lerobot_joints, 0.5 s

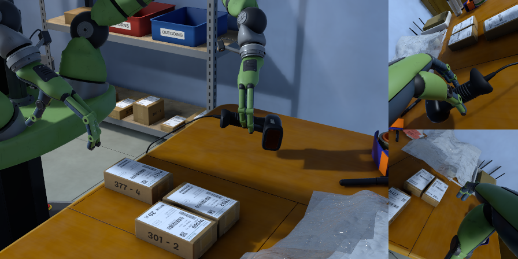R joints -63 -14 -60 129 -62 32 40, 497 -330 203, 0 0 -100, 100 -1 0, 118, tips 15 -47 128, 23 130 131, 7 130 131. L joints 29 41 43 97 -24 31 -50, 675 147 102, 10 -1 -99, -42 90 -5, 51, tips 20 -18 147, 25 -70 146, 8 -98 149. Torso joints 351. Camera 1246 -1004 685, -49 76 -43, 84 54 -1
{"right_j1.pos": -62.7, "right_j2.pos": -14.4, "right_j3.pos": -59.9, "right_j4.pos": 129.3, "right_j5.pos": -61.9, "right_j6.pos": 32.1, "right_j7.pos": 39.9, "right_grip.pos": 100, "right_thumb_x.pos": 15.2, "right_thumb_y.pos": -47.4, "right_thumb_z.pos": 128.1, "right_index_x.pos": 23.0, "right_index_y.pos": 130.2, "right_index_z.pos": 130.8, "right_middle_x.pos": 6.6, "right_middle_y.pos": 130.1, "right_middle_z.pos": 130.6, "left_j1.pos": 28.6, "left_j2.pos": 40.6, "left_j3.pos": 43.1, "left_j4.pos": 97.3, "left_j5.pos": -23.8, "left_j6.pos": 30.9, "left_j7.pos": -49.8, "left_grip.pos": 44, "left_thumb_x.pos": 19.8, "left_thumb_y.pos": -17.9, "left_thumb_z.pos": 146.7, "left_index_x.pos": 25.3, "left_index_y.pos": -70.4, "left_index_z.pos": 145.9, "left_middle_x.pos": 8.1, "left_middle_y.pos": -98.3, "left_middle_z.pos": 149.4, "t1.pos": 351.0}

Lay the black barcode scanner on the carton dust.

{"right_j1.pos": -62.7, "right_j2.pos": -14.3, "right_j3.pos": -60.0, "right_j4.pos": 129.2, "right_j5.pos": -61.9, "right_j6.pos": 32.0, "right_j7.pos": 39.8, "right_grip.pos": 100, "right_thumb_x.pos": 15.1, "right_thumb_y.pos": -47.4, "right_thumb_z.pos": 128.7, "right_index_x.pos": 23.1, "right_index_y.pos": 130.2, "right_index_z.pos": 130.9, "right_middle_x.pos": 6.6, "right_middle_y.pos": 129.8, "right_middle_z.pos": 130.6, "left_j1.pos": 41.7, "left_j2.pos": 42.2, "left_j3.pos": 46.3, "left_j4.pos": 101.5, "left_j5.pos": -22.9, "left_j6.pos": 29.7, "left_j7.pos": -60.3, "left_grip.pos": 31, "left_thumb_x.pos": 20.7, "left_thumb_y.pos": -27.4, "left_thumb_z.pos": 146.7, "left_index_x.pos": 22.8, "left_index_y.pos": -55.3, "left_index_z.pos": 141.9, "left_middle_x.pos": 8.0, "left_middle_y.pos": -98.2, "left_middle_z.pos": 149.5, "t1.pos": 351.0}
